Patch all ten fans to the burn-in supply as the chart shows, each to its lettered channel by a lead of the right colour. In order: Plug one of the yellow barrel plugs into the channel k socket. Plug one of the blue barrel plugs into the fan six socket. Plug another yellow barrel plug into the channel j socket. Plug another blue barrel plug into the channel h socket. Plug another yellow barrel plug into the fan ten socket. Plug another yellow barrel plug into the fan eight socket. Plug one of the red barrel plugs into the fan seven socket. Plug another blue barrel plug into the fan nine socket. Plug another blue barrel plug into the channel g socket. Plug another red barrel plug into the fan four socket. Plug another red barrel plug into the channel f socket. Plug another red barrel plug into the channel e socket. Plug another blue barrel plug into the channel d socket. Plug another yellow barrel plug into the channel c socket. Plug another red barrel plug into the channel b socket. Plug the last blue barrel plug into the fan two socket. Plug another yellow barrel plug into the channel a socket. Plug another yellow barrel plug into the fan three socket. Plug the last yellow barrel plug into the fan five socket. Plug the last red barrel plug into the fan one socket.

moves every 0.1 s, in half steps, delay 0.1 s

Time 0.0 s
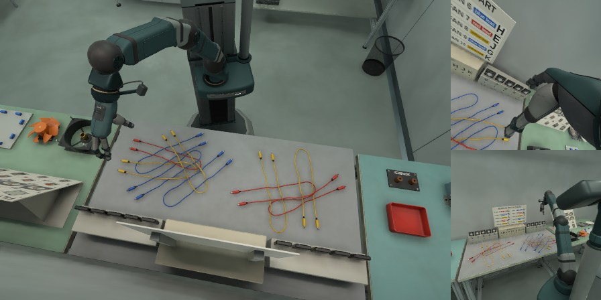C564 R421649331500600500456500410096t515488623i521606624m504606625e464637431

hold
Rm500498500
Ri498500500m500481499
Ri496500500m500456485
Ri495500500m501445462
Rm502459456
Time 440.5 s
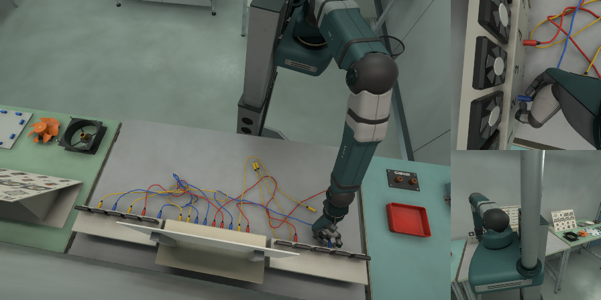C564 R593724265545551427446581523009t518530607i518565607m506543575e583601346

hold
hold
Rm500500501
hold
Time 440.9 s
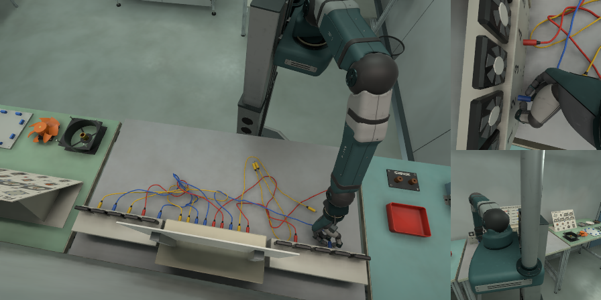C564 R593724265545551427446581523009t518530606i518564608m506544575e583601346

R498500501
R495496511
R492488523500502500500t499494500i499506500
R490482534t497483505i497517505m500500499
R488474542t498483511i497524516
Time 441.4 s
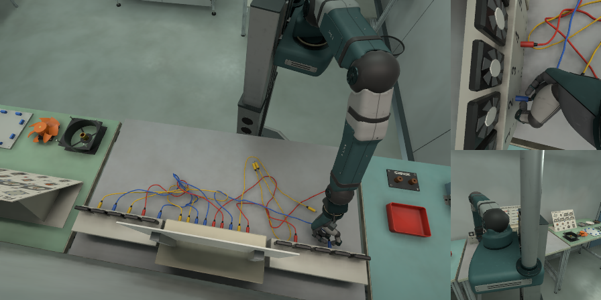C564 R592723268545551427446581523013t517527607i517567608m506544576e583596347

R485468552500494503500t498480516i498518515
R479464564499486508500t500487512
R459470578497474517500i501502502
R438478585496466525500t500498501
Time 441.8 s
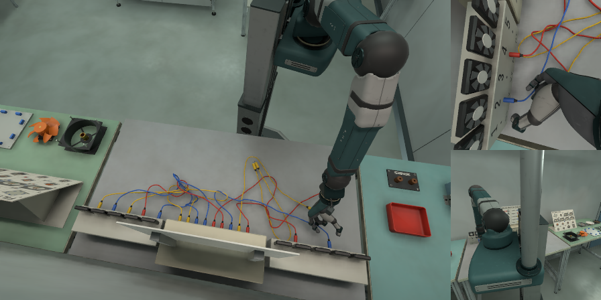C564 R588716280548552429441579518046t515505623i515589624m506543575e579584350

R429488590496462530500
R427494591498460531500
R427498591499462533500
R426502594500462532500
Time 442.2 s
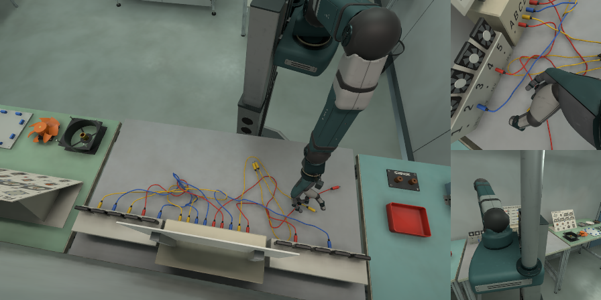C564 R572714301553562443423563497047t515504623i515590624m506543575e568578353

R428506592501464533500
R427508591501466533500
R427510591504468534500
R428514592506470533500
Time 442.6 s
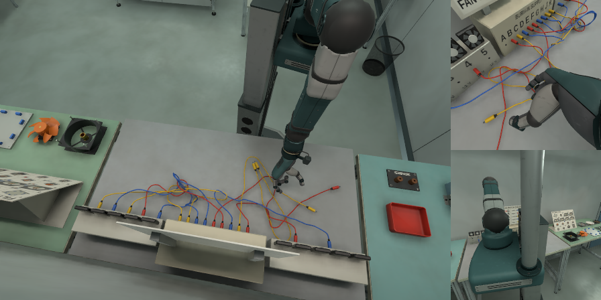C564 R559715319550574455414545478047t515504623i515590624m506543575e558577355

R433518589508472531500
R437518581509476530500
R445518568508480526500
R456518556507484520500
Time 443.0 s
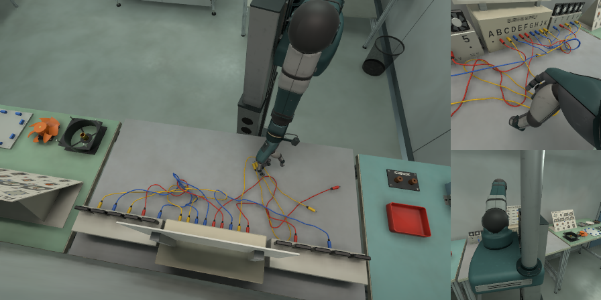C564 R542719340538588471412524459047t515504623i515590624m506543575e540581360

R467514543506490515500
R474510533505492511500
R482508523503494508500
R488504514503496505500
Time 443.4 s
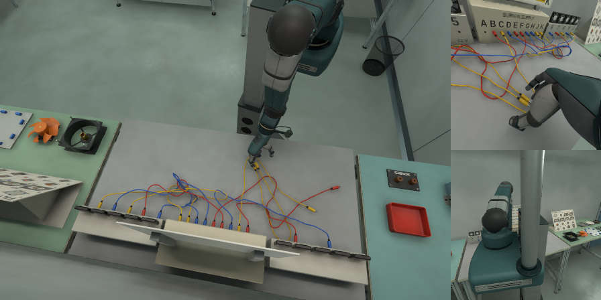C564 R536722349530593477413517453047t515504623i515590624m506543575e534584362

R495502506
hold
hold
R498500501
hold
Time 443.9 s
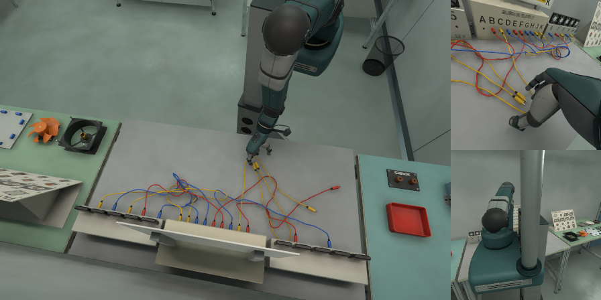C564 R535723350529593479414516452047t515504623i515590624m506543575e533584362

hold
hold
R512506489496500498500
R524512478490502497500
